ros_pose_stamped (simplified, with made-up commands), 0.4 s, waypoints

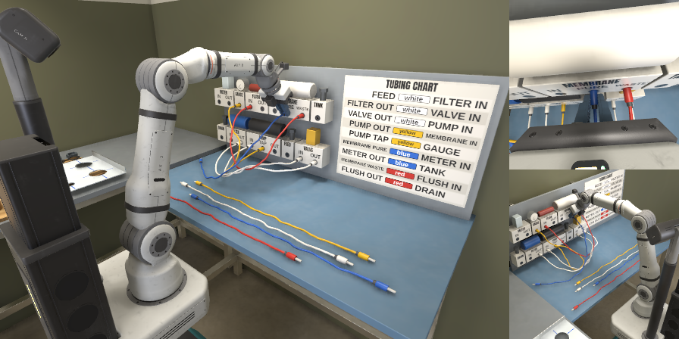R 675 9 263, 61 0 -80, 0 -100 0, 13. Camera -255 -664 531, 68 61 -40, 66 -75 -2
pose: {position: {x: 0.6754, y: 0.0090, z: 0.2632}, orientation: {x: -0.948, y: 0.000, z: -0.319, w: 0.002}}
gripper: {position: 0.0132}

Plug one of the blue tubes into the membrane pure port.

pose: {position: {x: 0.6747, y: 0.0084, z: 0.2628}, orientation: {x: -0.947, y: 0.001, z: -0.323, w: 0.002}}
gripper: {position: 0.0272}
